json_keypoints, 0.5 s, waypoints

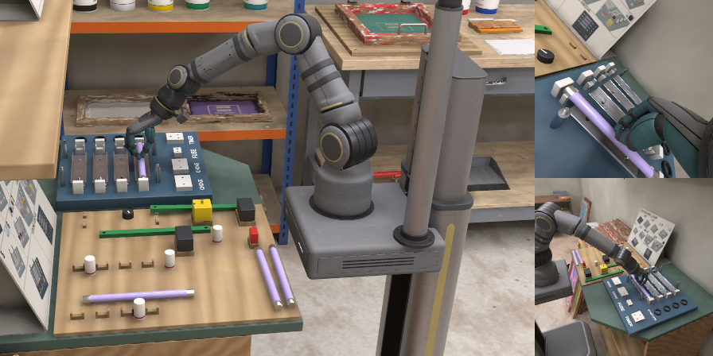R 506 -246 69, 0 0 -100, 100 0 0, 0, tips 12 38 102, 18 45 105, 3 48 105. Base. Camera 562 1597 969, -18 -87 -46, -98 17 5
{"arm": {"points": [505.5, -245.3, 189.3, 495.6, -245.7, 69.3, 515.6, -245.7, 69.3], "thumb": [12.1, 38.4, 101.8], "index": [18.0, 45.3, 104.7], "middle": [3.4, 47.5, 104.9]}, "base": [0.0, 0.0, 0.000]}

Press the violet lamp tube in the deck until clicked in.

{"arm": {"points": [504.5, -245.4, 178.1, 483.5, -245.7, 58.2, 525.0, -245.7, 58.1], "thumb": [12.3, 23.1, 104.5], "index": [17.9, 57.7, 105.4], "middle": [3.3, 56.0, 105.8]}, "base": [0.1, -0.1, 0.000]}
